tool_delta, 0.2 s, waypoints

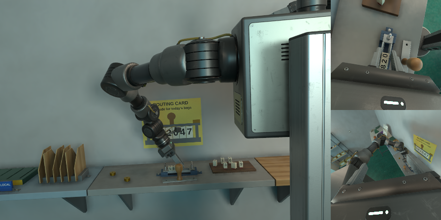R 349 -138 944, -94 29 17, 23 18 96, 110. L 42 407 1166, 55 84 -1, -2 0 -100, 27. Base. Camera 451, -1 13 99, 100 7 0

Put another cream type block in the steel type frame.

R500500500 L509500488501500499500 B500500500
